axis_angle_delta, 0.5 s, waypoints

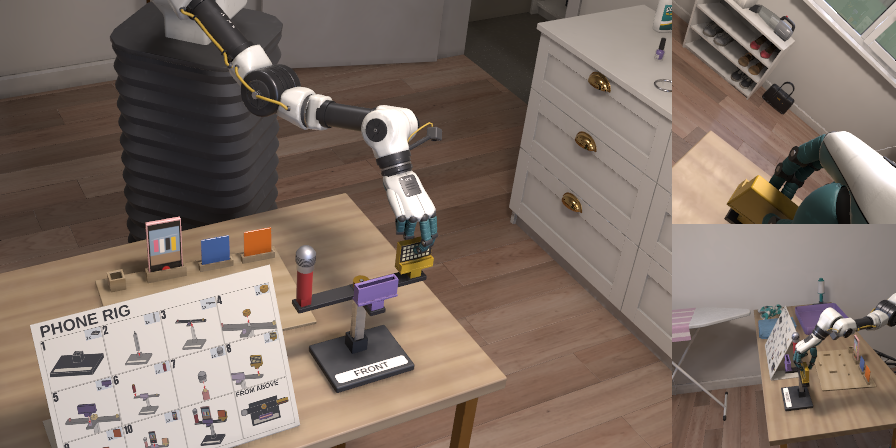R 645 -481 242, 3 -2 -100, 75 -66 4, 19, tips 16 30 124, 25 65 125, 8 63 125, -10 43 56, -22 42 51. Base. Camera 951 -2007 1373, -24 78 -58, 94 33 5

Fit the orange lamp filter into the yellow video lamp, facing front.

position: -4.4 1.3 5.8; rotation: 0.31 0.95 -0.03 0.2; gripper: 3.1; thumb: -0.1 -0.7 0.0; index: -0.1 0.5 0.0; middle: -0.2 0.6 0.0; ring: 0.0 -0.3 0.8; little: 0.0 -0.2 0.6
base: -0.1 0.0 0.0
